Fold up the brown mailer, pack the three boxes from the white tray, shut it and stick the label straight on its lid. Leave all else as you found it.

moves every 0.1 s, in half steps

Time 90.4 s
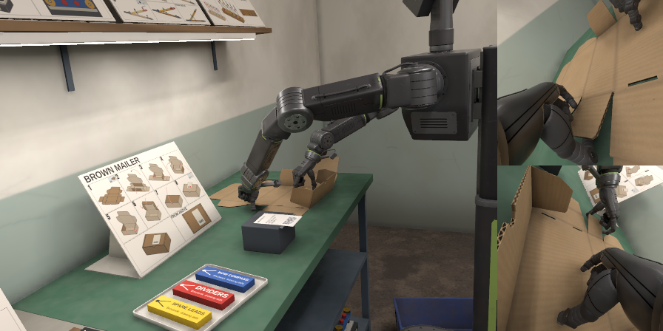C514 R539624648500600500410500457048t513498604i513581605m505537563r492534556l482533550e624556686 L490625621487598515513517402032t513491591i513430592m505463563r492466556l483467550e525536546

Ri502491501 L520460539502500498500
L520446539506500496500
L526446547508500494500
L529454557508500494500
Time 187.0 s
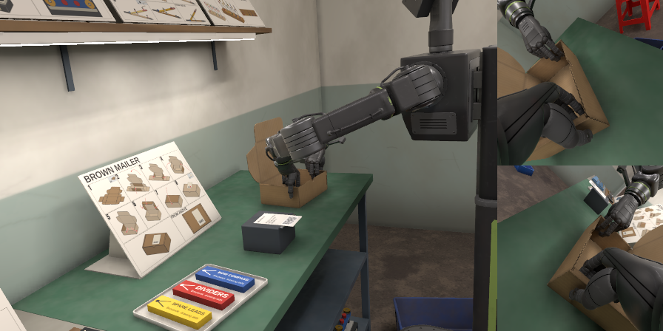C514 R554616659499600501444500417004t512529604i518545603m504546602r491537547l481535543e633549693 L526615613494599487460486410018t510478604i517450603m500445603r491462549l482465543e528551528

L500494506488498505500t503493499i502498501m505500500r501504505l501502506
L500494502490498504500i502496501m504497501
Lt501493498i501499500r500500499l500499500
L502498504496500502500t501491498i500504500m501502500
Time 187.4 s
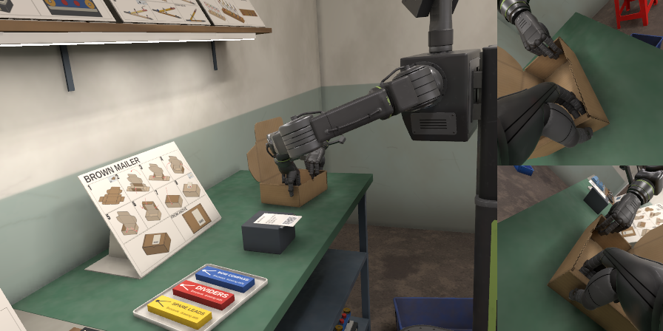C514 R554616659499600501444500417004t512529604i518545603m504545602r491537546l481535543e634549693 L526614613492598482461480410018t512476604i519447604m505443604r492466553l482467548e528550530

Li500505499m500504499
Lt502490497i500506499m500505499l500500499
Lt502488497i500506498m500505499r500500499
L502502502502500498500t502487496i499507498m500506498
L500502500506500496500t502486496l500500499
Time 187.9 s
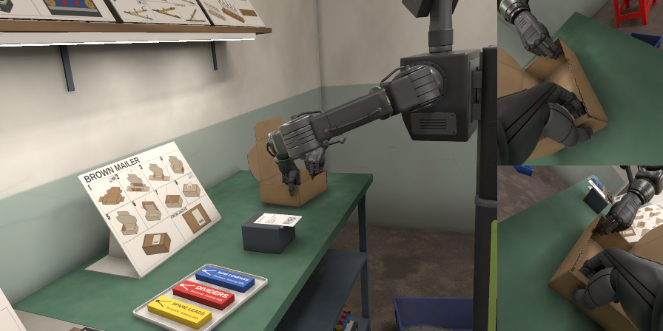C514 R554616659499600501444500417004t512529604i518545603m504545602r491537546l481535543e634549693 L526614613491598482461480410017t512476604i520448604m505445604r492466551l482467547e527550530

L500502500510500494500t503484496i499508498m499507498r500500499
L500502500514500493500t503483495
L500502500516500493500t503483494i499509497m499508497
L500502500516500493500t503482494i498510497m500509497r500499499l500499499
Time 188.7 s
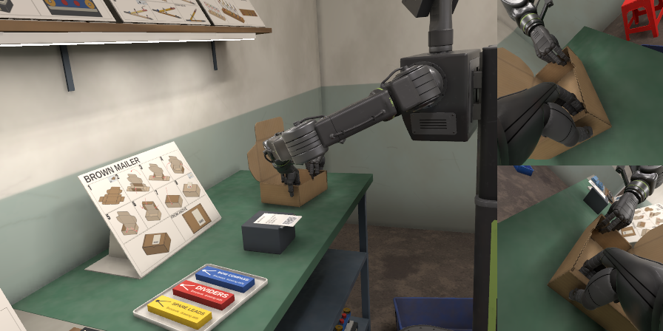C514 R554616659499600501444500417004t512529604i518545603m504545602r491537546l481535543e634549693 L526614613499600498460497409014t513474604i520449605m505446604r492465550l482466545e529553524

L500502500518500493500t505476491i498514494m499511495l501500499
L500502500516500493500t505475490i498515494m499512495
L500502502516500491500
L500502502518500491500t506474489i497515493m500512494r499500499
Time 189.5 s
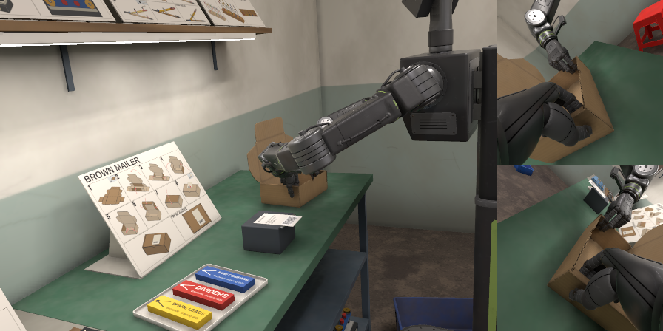C514 R554616659499600501444501417004t512529604i518545603m504545602r491537546l481535543e634549693 L526614612507598516460518410012t512473604i518449604m505447604r492464548l482465544e532558517

Lt507470486i499518492m499514493r500500499
hold
L502502504
hold
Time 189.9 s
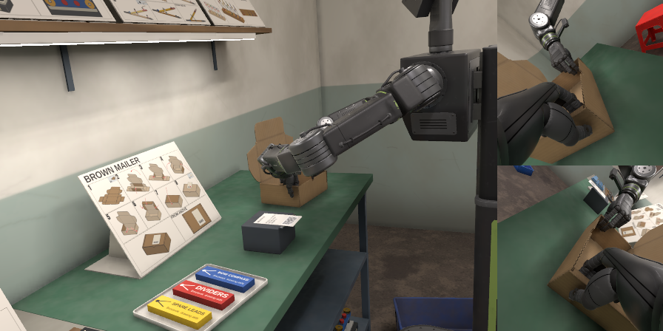C514 R554616659499600501444500417004t512529604i518545603m504545602r491537546l481535543e634549693 L525613612508598519461520410012t513473604i520450604m505447604r492464548l482465543e533558517

hold
R508522504 L502506504498504502500
R506524502 L502510506494506504500t505477491i498513494m499511495
R506524500 L502512506492506504500t502492498i499505499m500504499
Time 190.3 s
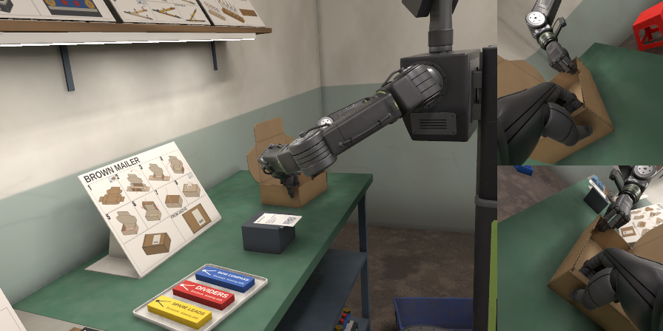C514 R554616659499600501444501417004t512529604i518545603m504545602r491537546l481535543e634549693 L525614612508598517459519411012t513473604i520450605m505448604r492464547l482465543e533558518

R506524498 L504510506490502504500t500501500i500499500m500499500
R506524498 L504508506490500506500i500498500m500498500e491488514
L504504506488500505500t500498500i500500499m500499500
L504498506488500505500t500498500i500499500
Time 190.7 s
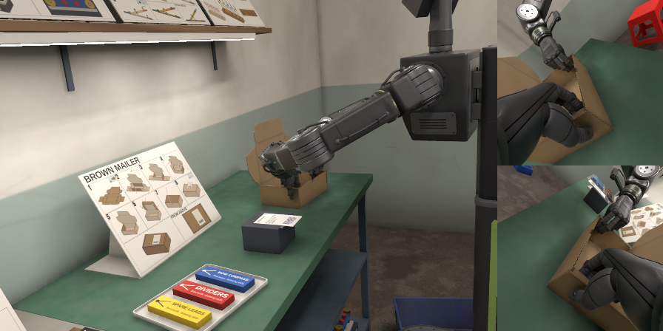C514 R554616659499600501444501417004t512528604i518544602m504544602r491537546l481535543e633549693 L526615613505599511458513410018t513477605i520448605m505446604r492464547l482465543e531557520

L504494506488500505500t500501499i500497500m500497500
L504488510490500506500t500508499i500489500m500489500r500501503l500500502
L503486512490500506500t501503499i500494500m500493500r500501504
L501484516490500506500t501508499i500490500m500489500r500501503l500502504
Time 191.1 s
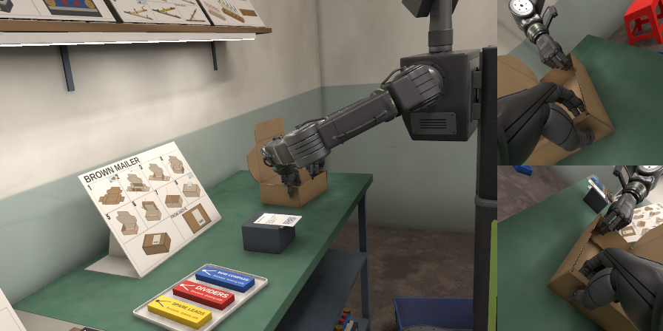C514 R554616659499600501443500418004t512528604i518544602m504544602r491537546l481535543e634549693 L526614614502600504457505410031t513482604i520440605m505437604r492465550l482465545e530554522

L499484516490500506500t500509500i499487500m500486500l500501502
L497488516492500504500t500515500i499480499m500485500r500500502
L499492514t500517501i499476498m500486501l501501503
L498494510i500483499
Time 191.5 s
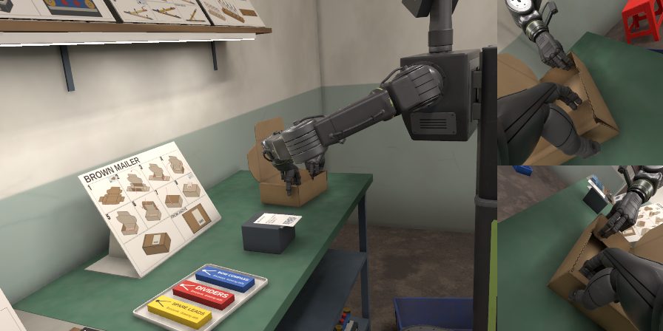C514 R554616659499600501443500418004t512528604i518544602m504544601r491537546l481535543e634549693 L526612616500600500457500410068t513499605i519416604m505420605r492465553l482467548e529553525

Lt500506500i500497500m500494500r500500502
Li501506502m500497500l500500501
Lm500498500l500500501
Lr500501501
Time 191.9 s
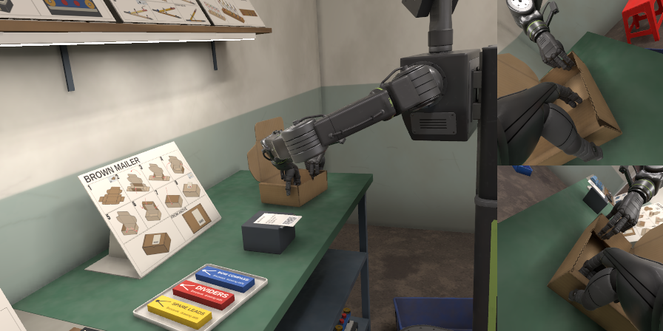C514 R554616659499600501443500418004t512528604i518544602m504544601r491537546l481535543e634549693 L526611616500600500457500410072t513502604i520418605m505416605r492466555l482467550e529553526

hold
Lm500501500
Li500501500r500500501
L504500498m500502500
Lm500501500
Li500501500
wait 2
Li500499500
Lt500502500i499498500m500499500r500501503
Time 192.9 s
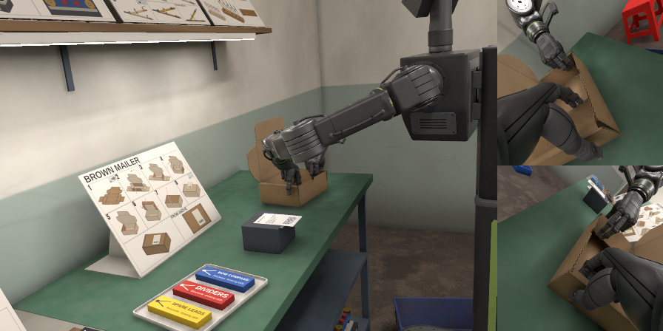C514 R554616659499600501443500418004t512528604i518544602m504544601r491537546l481535543e634549693 L526611616500600500457500410071t513502604i520419605m505417605r492466556l482467550e529553526

Lt500505500i499495500m499497500r499500518l501503509
Lt500507499i498493499m498495500r497481541l499494530
Lt500506499m498494500r497455543l496469540
Lt500504499m499496500r498444527l492446527
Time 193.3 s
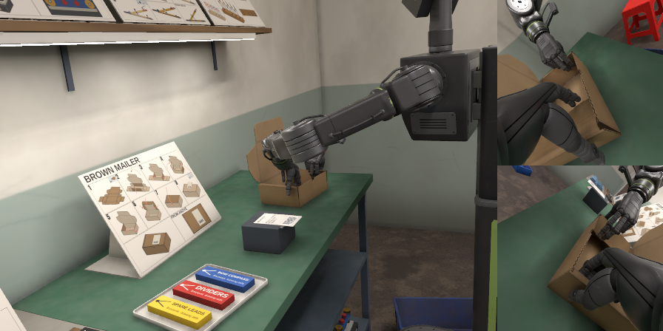C514 R554616659499600501443500418004t512528604i518544602m504544601r491537546l481535543e634549693 L526611616500600500457500410081t513507604i519413605m504413605r491461585l483468570e529552526

Lr499460509l494455509
Lr501479498l498472495
Lr501486496l500489495
Lr501494499
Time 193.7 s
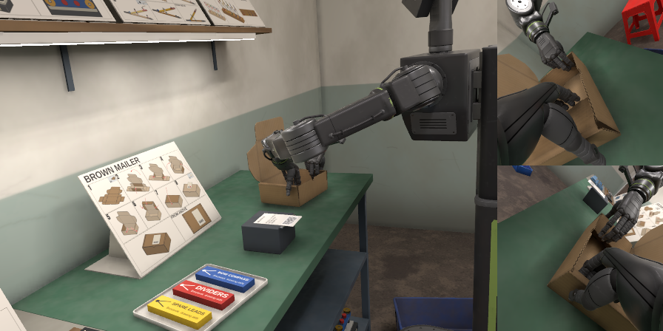C514 R554616659499600501443500418004t512528604i518544602m504544601r491537545l481535543e634549693 L526611616500600500457500410081t512510603i518411604m503410605r489409602l476415587e529553526

L500498500t500499500r500503500l500499500
L498494504t500493502i500504501m500502500r500511502l501503502
L498492506t500482504i499510503m500507501
L498494506t501471503i499515503m500511500r500507500l500504502
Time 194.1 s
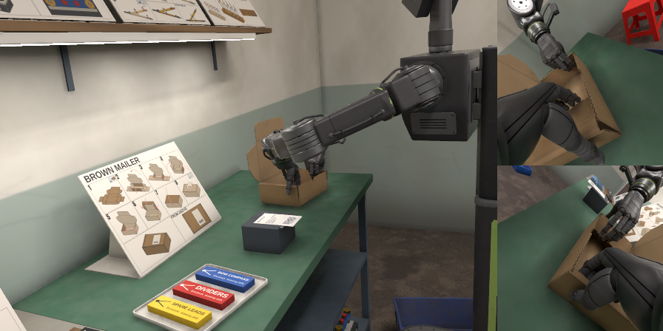C514 R554616659499600501443500418004t512528604i518544602m504544601r491537545l481535543e634550693 L526610617500600500457500410078t512504605i518415605m503412605r490414602l477416588e529552526

L498496506500502500500t500484502i499509502m500507500r500504500
L498498506t500489501i500506501m500504500r500504500l500502501
L500500506t500494499i500504500m500503500r500504500l500502501
Lt500492499i500505500
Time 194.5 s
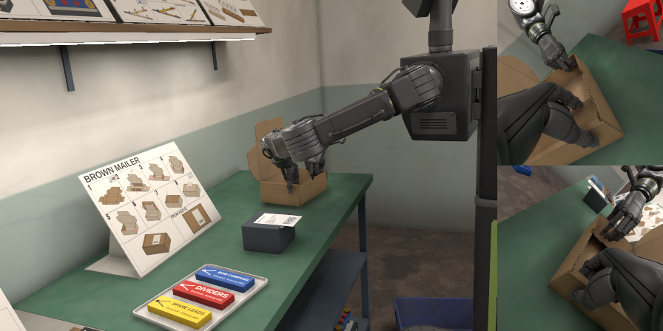C514 R554616659499600501443500418004t512528604i518544602m504544601r491537545l481535543e634550693 L526610617500600500456500410054t514489607i517425608m504420605r490420602l477420590e529552527

L502504506t500490499i500505500m500503500
L504506506498500502500t500488498i500505499m500503500r500502500l500502501
L504510506496500502500t500486498i500505499m500503500r500502500
L504514508494500502500t500483497i500504499m500504500r500503500l500502501
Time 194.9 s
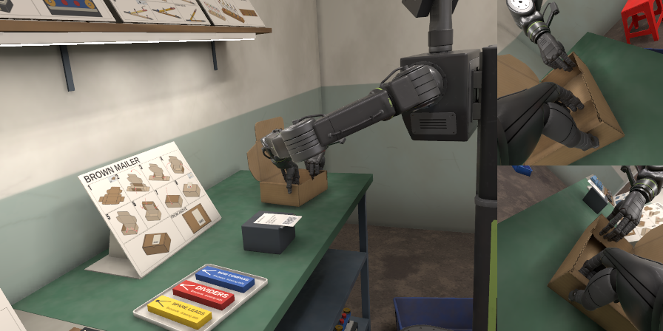C514 R554616659500600501443500418004t512528604i518544602m504544601r491537545l481535543e634550693 L526611618499600499456499410050t513489606i517430607m504424605r490423602l477422591e529552527

L504518508494500502500t501479495i500505499m500505499r500504500l500503501
L504522506492500504500t502477495i500506499m500505499r500504500l500504501
L502524504490500506500t502473493i500508498m500507499r500506500l500506501
L502526502490500506500t503468490i500512498m500511499r500510500l500509500
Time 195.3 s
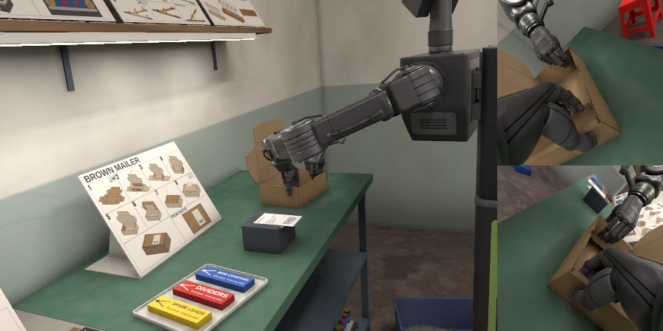C514 R554616659500600501443501418004t512527604i518543602m504544601r491537546l481535543e634549693 L525613617498600496457495410044t512488605i517434606m504429605r490426602l477426592e528553530

L502526502490500506500t504466489i500513498m500512499r500511500l500510500
L502528502490500506500t504472491i500509498m500508499r500509500
L502528504492500504500t503476493i500507498l500504500
L502526502494500502500t502482495i500502499m500499500
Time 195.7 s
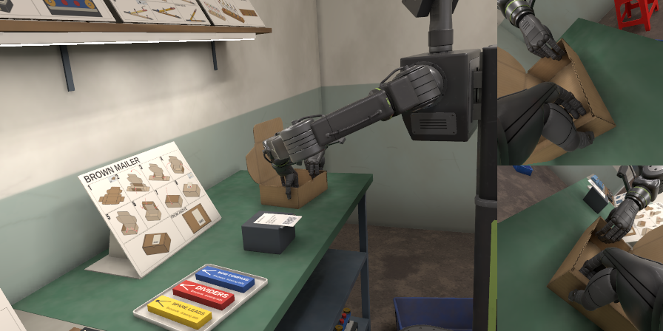C514 R554616659500600501443501418004t512527604i518543602m504544601r491537546l481535543e633549693 L524617616494599489457487410025t512481603i517445603m504441603r490439602l477436592e528553531

L502520502t501490498i500497501m500497501
Lt502495499i500493502m500496501
Lt502498500i500493501m500496501
L504506504t502500501i500495501m500497501
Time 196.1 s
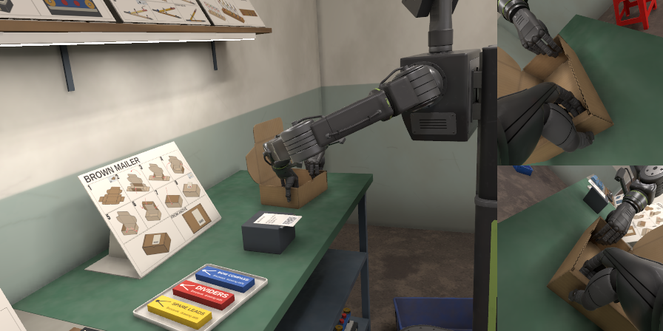C514 R554616659500600501443501418004t512527604i518544602m504544601r491537546l481535543e634549693 L524619616494599488457486411031t512482604i517440605m504437604r490439602l477437592e529554532

Lt501498500
Lt501493499i500501500r500501500
Lt502486497i500505499m500502499r500502500
L498504498t503476493i500511497m500505498r500503499
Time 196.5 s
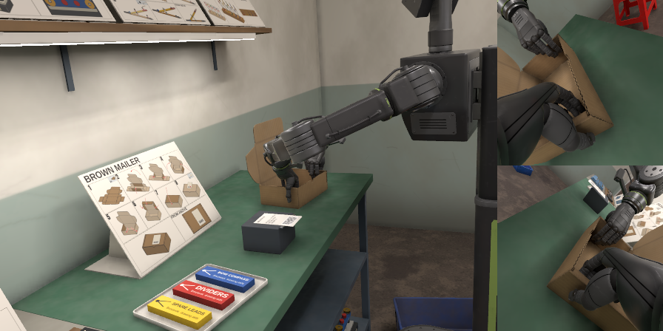C514 R554616659500600501443501418004t512527604i518544602m504544601r491537546l481535543e634549693 L525620616494599488457486411033t512483604i517440605m504436605r490439602l477437592e529554532

L498506496t504469489i500513497m500507498r500504499
L496506496504500498500
L498506496506500496500t504470488i500513497m500508499r500504500l500505500
L498508496512502495500i500514496m500509499r500504499l500506500
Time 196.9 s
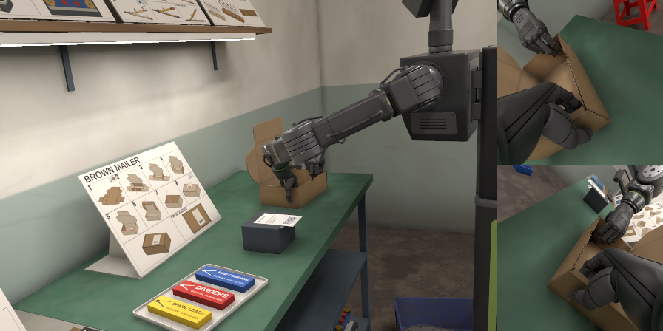C514 R554616659500600501443501418004t512527604i518544602m504544601r491537546l481535543e634549693 L524620615495599489457488411020t512476603i518445604m504441604r490441602l477438592e529554530

L498510496516500491500t504471488i499515496r500505499l500506500
L498510496521500489500i499514495m500508498r500505499l500504500
L498510494521500489500
L498508496523500489500r500504499l501503499e509516476
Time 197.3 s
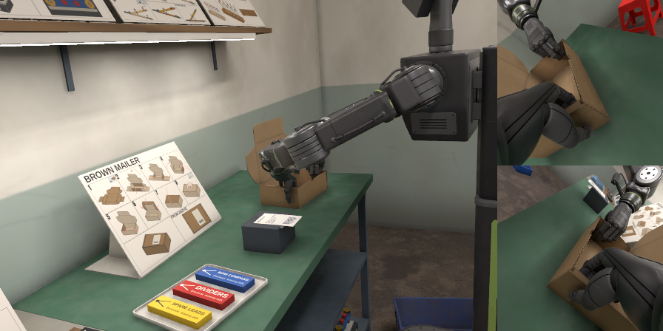C514 R554616659500600501443501418004t512527604i518544602m504544601r491537546l481535543e633549693 L523620614500600499456499410013t513472602i517448604m503446604r490444601l476444592e530557526

L498508496523500489500r500504499l501503499
L498506498523500489500t503477490r500504499l501503499
L500506500523500489500t503477490i500511497m500506499r500502500l500501500
L500504500520500491500i500511496l500502500
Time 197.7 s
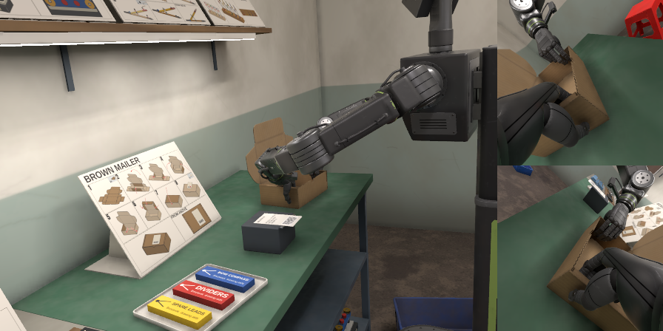C514 R554616659500600501443501418004t512527604i518543602m504544601r491537546l481535543e634549693 L523621613506599512456513411005t513468601i517452603m503449603r489447601l477445591e532559522

L500502502518498491500r500502500
L500504502514498493500
hold
Lt503477489r500502500
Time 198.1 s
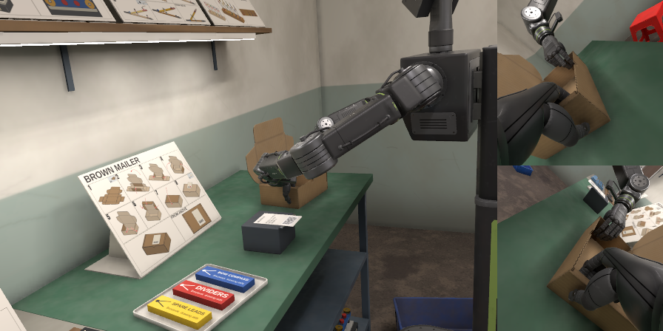C514 R554616659500600501443501418004t512527604i518544602m504544601r491537546l481535543e633549693 L523620613509598519456521413005t512469602i517453603m503450604r489447601l477443592e533561521

Lm501504498
Lr501503499
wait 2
L502506502502498498500t503477490
L502510502500498500500
L502512502498496502500
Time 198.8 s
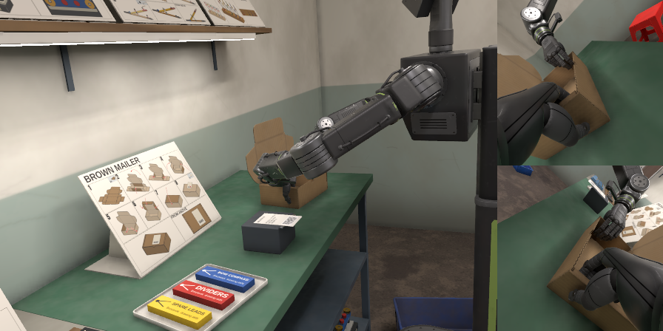C514 R554616659500600501443501418004t512527604i518544602m504544601r491537546l481535543e633549693 L523620613509598518456520413004t512468602i517453603m504450604r490448601l477444592e533561521

L502516504496496502500t503478490m500504497
L502518504494496502500m500505497r500503499
L502518504494498502500
L502520504494498502500
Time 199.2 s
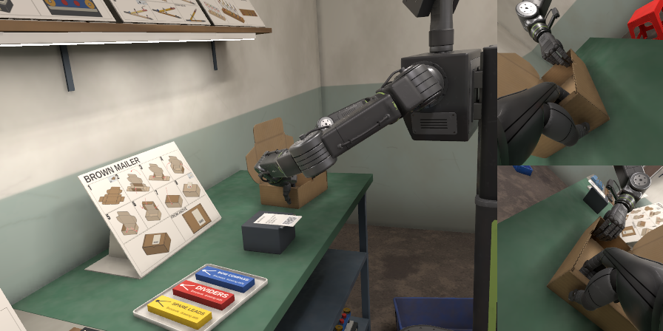C514 R554616659500600501443501418004t512527604i518544602m504544601r491537546l481535543e633550693 L523621613506599515456516412004t512468602i517453603m504450603r490448601l477444592e533561522

L502520504t504476488m500504499r500502500l500502500
L502520502496498500500
L502520502
hold
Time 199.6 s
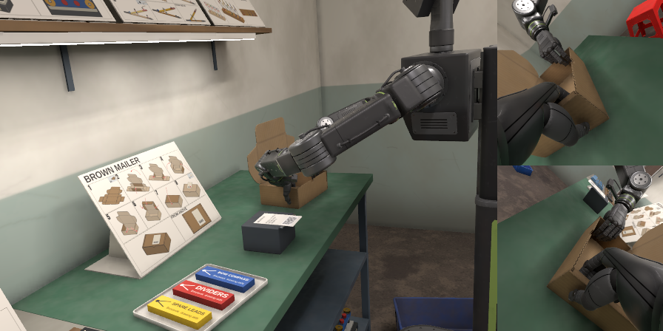C514 R554616659500600501443501418004t512527604i518544602m504544601r491537546l481535543e633550693 L523621613505599513456514411004t512468602i517452603m504450603r490447602l477444592e532560522

hold
L502512502t503481492i500508497m500503499
Rt504527489i499493497m501495497 L500506502t501494498i500503499m500501500r500501500l500501500
R506514500t501510497i500498499m500498499 L500502502496498498500t500501500i500499500m500499500r500499500l500499500
R506504500t500499500i500501500m500501500 L500500502496498500500t500501500l500498500
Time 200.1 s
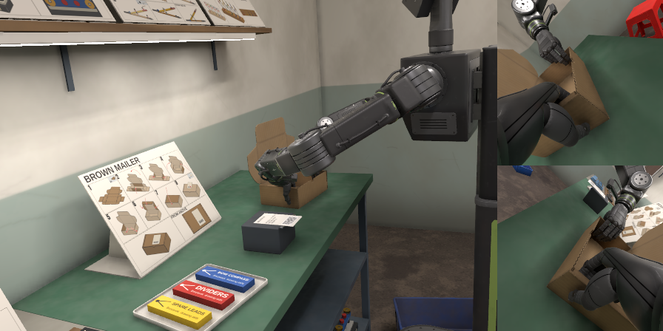C514 R554616659500600501443500418005t512526605i518544602m504544601r491537546l481535543e633550693 L523621613505599512456513411007t512470602i518451603m504449604r490447602l477444592e532560522

R506498500t500499500 L502494502496498502500t500501500i500498500m500498500r500498500l500498500
R506490500t500499500i500502500m500502500 L502484502496498502500t500502500i500498500m500497500r500497500l500497500
R506480500t500498499i500502500m499502500 L504470502494500502500t500506501i500493501m500494501r500494500l500495500
R504466498t500494499i500507501m499507501r500499501l500500501 L506458502494500502500t500512502i500489502m500492501r500493500l500493500
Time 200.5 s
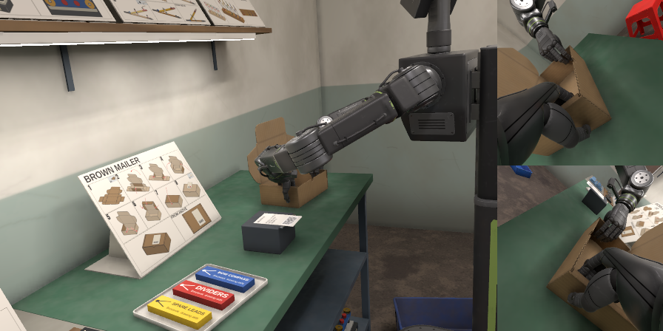C514 R554614659500600499443500418010t511524604i518547603m503547602r491536546l481535543e634549694 L522618614504599509456510411016t512473602i518446604m504444604r490442602l477439592e532558522

R502450498t501492500i501513502m500512503l500500502 L506452500m500493501r500494500e490472500
R502438500t501495500m501511503r500498505l500499503 L504450498l500497500e490470498
R500440500i501507501m502507502r500499504l501498505 L502438498m499498500
R502452500i501503501m502504501r500499506 L500426500t501502500i500499500m499499500
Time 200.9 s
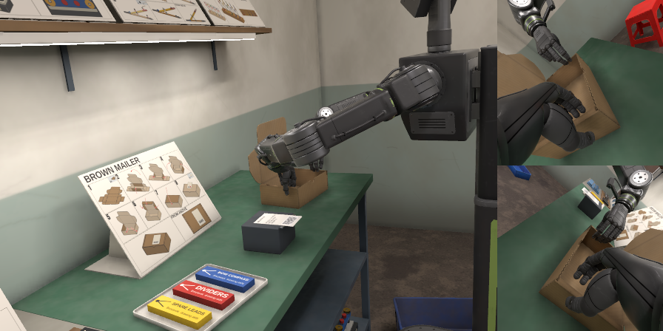C514 R554605659500600499443499418028t512518604i519559605m505558605r492535551l481533547e636545695 L523609613504600508457509410031t512483604i518439605m504439605r490438602l477435592e530553521

R504466504496508500500t500494501i501507501m501508501l501500502 L502428500
R510480510492516500500t500492500i500509500m500510500r500499504l501500501 L502440498t500503500i500497500m500497500r500498500l500499500
R515486523484530501500t500493500i500508500r500500502l500500501 L498462494500492500500t500508500i500492500m500492500r500492500l500494500
R521488531478544501500m500504500 L497480486498482500500t500513500i500487500m500487500r500487500l500490500
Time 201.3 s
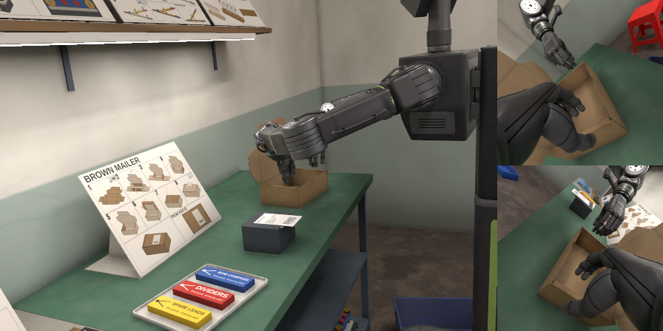C514 R555602661500600494435495425044t512511604i520567605m505568605r492534555l482533549e639543696 L522600613503600508458509409041t512487604i518434605m503434605r490433602l477431592e529549519

R526488539472556501500r500500501l500500501 L489490473498466500500t500514500i500486500m500486500r500486500l500489499
R528486543470562503500 L486494463498452498500
R530484545468564502500 L480494453498440498500l500496498
R532484546468564502500 L478494449498432498500
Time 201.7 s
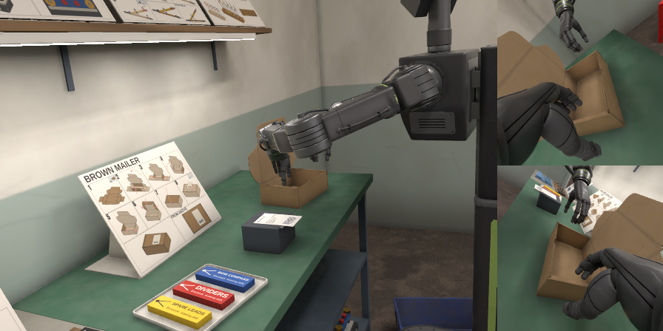C514 R559599668494597478413484453046t512510604i520568605m505569605r492534556l482533550e651544698 L520599607502600507485507401065t512499604i518422605m503422605r490422602l478423591e530547512

R532484546468564502500e574486506 L477492447498428498500
R532486546468564502500 L477492447498428498500
R530486543468564502500 L477494447496428498500l499497499
R528486541470560503500 L477494447496426498500e516484461
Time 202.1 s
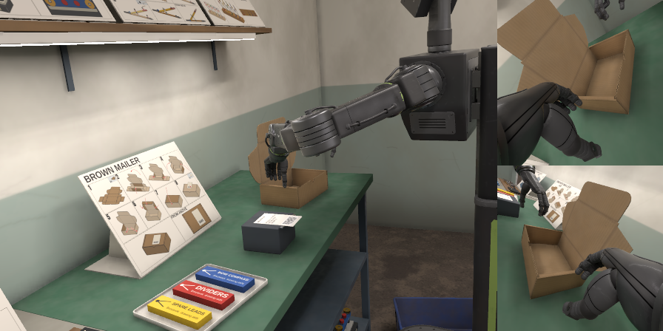C514 R563597674484593466403478486046t512510604i520568605m505569605r492534556l482533550e664541699 L516598600501600506520506402065t512499604i518422605m503422605r490421602l478423591e534544502

R522488533476548501500 L477494447496426498500e516490465
R517492523482534501500 L477492447498426498500e515494471
R511494513490520502500 L475492447498426500500e513496477
R506498504 L475492447496426500500e511502482
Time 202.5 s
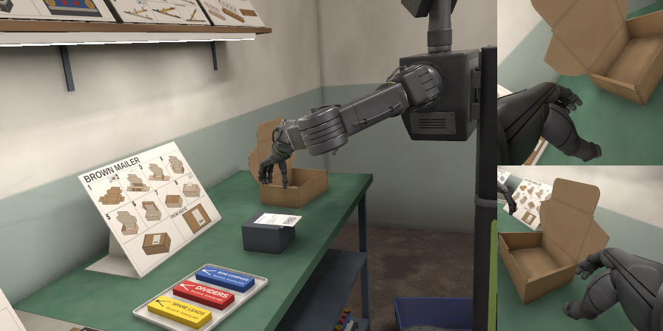C514 R566595679475588460403477511046t512510604i520568605m505569605r492534556l482533550e670539699 L512597591500600504558503419065t512500604i518422605m503422605r490421602l477421590e536542496

R504498500498504500500 L475494447496426500500e506500490
L477494447496428498500
L476494449496430498500
R500500498 L478494453496434498500
